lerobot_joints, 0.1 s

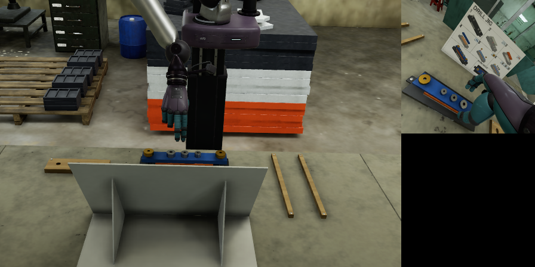R joints 64 72 55 114 44 -33 -98, 521 -98 136, 0 0 -100, 100 0 0, 58, tips 15 11 125, 23 84 126, 7 84 126, -10 40 66, -21 40 59. Torso joints 861. Base. Camera 1648 -75 771, -87 3 -49, 1 100 4
{"j1.pos": 63.8, "j2.pos": 72.4, "j3.pos": 54.7, "j4.pos": 114.2, "j5.pos": 43.5, "j6.pos": -32.9, "j7.pos": -97.6, "grip.pos": 60, "thumb_x.pos": 15.0, "thumb_y.pos": 10.9, "thumb_z.pos": 125.1, "index_x.pos": 23.4, "index_y.pos": 83.6, "index_z.pos": 125.7, "middle_x.pos": 6.5, "middle_y.pos": 84.0, "middle_z.pos": 125.7, "ring_x.pos": -10.0, "ring_y.pos": 40.0, "ring_z.pos": 66.0, "little_x.pos": -21.3, "little_y.pos": 39.5, "little_z.pos": 59.1, "t1.pos": 861.1, "forward.pos": 0.0, "left.pos": 0.0, "turn_left.pos": 0.0}

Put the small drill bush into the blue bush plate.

{"j1.pos": 70.1, "j2.pos": 64.8, "j3.pos": 51.1, "j4.pos": 113.3, "j5.pos": 49.5, "j6.pos": -21.2, "j7.pos": -104.2, "grip.pos": 65, "thumb_x.pos": 15.0, "thumb_y.pos": 8.4, "thumb_z.pos": 124.9, "index_x.pos": 23.4, "index_y.pos": 85.3, "index_z.pos": 125.6, "middle_x.pos": 6.5, "middle_y.pos": 85.7, "middle_z.pos": 125.5, "ring_x.pos": -10.1, "ring_y.pos": 39.9, "ring_z.pos": 65.6, "little_x.pos": -21.0, "little_y.pos": 39.6, "little_z.pos": 59.1, "t1.pos": 861.8, "forward.pos": -0.1, "left.pos": 0.0, "turn_left.pos": 0.0}
